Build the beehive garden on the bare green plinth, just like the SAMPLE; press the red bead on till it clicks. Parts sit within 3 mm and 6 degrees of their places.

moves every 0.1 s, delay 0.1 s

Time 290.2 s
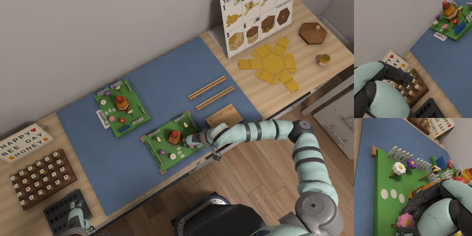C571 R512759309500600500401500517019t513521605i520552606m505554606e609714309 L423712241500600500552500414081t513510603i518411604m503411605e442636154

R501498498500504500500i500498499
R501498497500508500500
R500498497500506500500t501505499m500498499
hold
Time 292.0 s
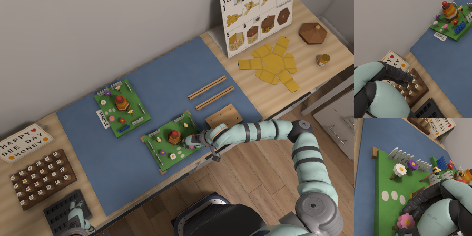C571 R512759308500600500401500517022t513520605i521553606m505556606e609714309 L423712241500600500552500414081t513510603i518411604m503411605e442636154

Rt500493500i500510500m500508500
Ri499510500m500508500
hold
Rm500503499
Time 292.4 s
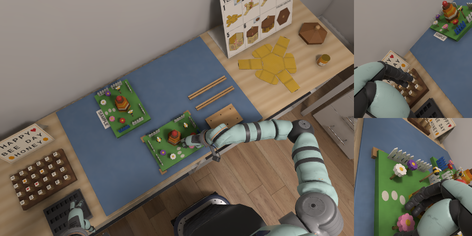C571 R512759308500600500401500517037t513514605i520563606m505564606e609714309 L423712241500600500552500414081t513510603i518411604m503411605e442636154

hold
hold
hold
hold
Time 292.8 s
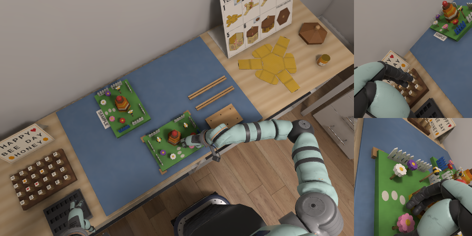C571 R512759308500600500401500517039t513513605i520565606m505565605e609714309 L423712241500600500552500414081t513510603i518411604m503411605e442636154

hold
hold
R503485500
R507470502500502500500
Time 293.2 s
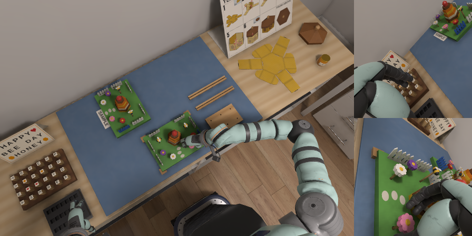C571 R512758308500600499401501517039t513513605i520565606m505565605e609714309 L423712241500600500552500414081t513510603i518411604m503411605e442636154

R519464507500506500500
R530464512500510500500
R537468514500513500500
R541472516500514500500
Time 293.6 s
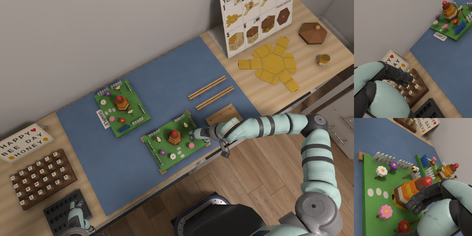C571 R522743312500600500404500528039t513513605i520565606m505565605e616704311 L423712241500600500552500414081t513510603i518411604m503411605e442636154

R542474517500514500500
R543475517500515500500
R543475517500515499500
R542474517499515499500
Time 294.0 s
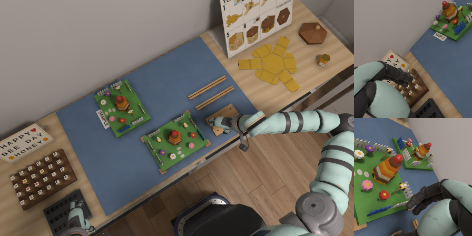C571 R540732319499600500413499549039t513513605i520565606m505565605e633690306 L423712241500600500552500414081t513510603i518411604m503411605e442636154

R542474517499515499500
R542475517500514500500
R542475517500514500500
R542474517500515499500
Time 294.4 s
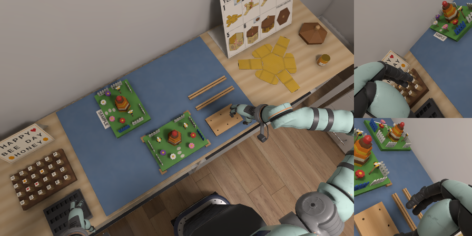C571 R556722326499600500424500565039t513513605i520565606m505565605e647673295 L423712241500600500552500414081t513510603i518411604m503411605e442636154

R542474517500515499500
R541475516500514500500
R537477515500513500500
R531481512500511499500
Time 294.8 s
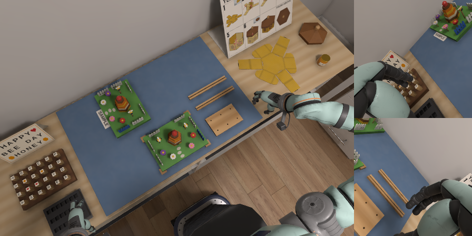C571 R577710335499600500442500582039t513513605i520565606m505565605e654655280 L423712241500600500552500414081t513510603i518411604m503411605e442636154

R518489506
hold
R501498500
hold
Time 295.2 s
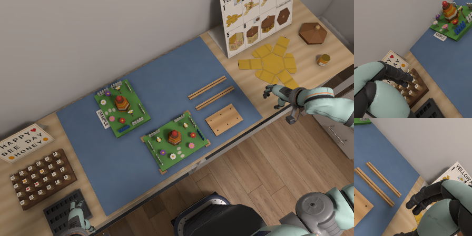C571 R583707337500600500448500586039t513513605i520565606m505565605e654649274 L423712241500600500552500414081t513510603i518411604m503411605e442636154

R500499499501501500500
hold
R500498498500500500500
hold
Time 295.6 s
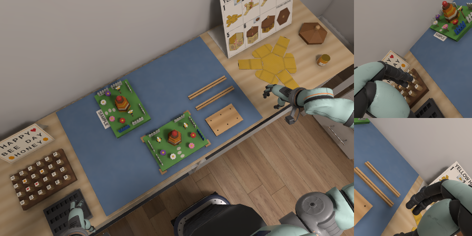C571 R583707337500600500449500586039t513513605i520565606m505565605e654649274 L423712241500600500552500414081t513510603i518411604m503411605e442636154

hold
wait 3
R500499498
hold
hold
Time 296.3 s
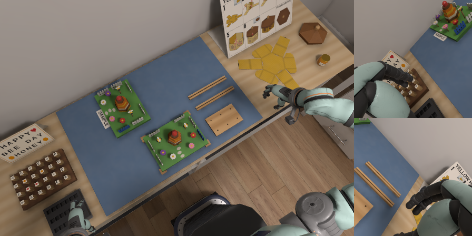C571 R583707337500600500449500586039t513513605i520565606m505565605e654649274 L423712241500600500552500414081t513510603i518411604m503411605e442636154

hold
hold
hold
hold
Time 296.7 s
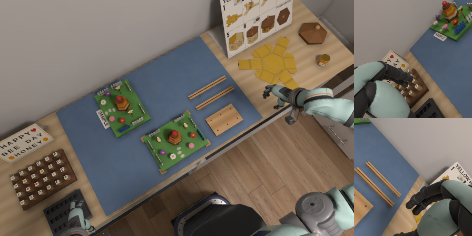C571 R583707337500600500449500586039t513513605i520565606m505565605e654649274 L423712241500600500552500414081t513510603i518411604m503411605e442636154

hold
hold
hold
hold
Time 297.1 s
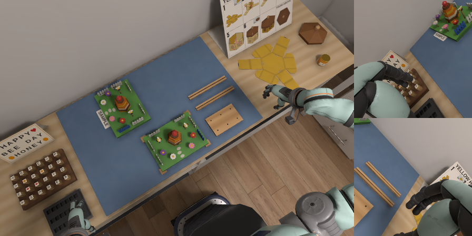C571 R583707337500600500449500586039t513513605i520565606m505565605e654649274 L423712241500600500552500414081t513510603i518411604m503411605e442636154

done
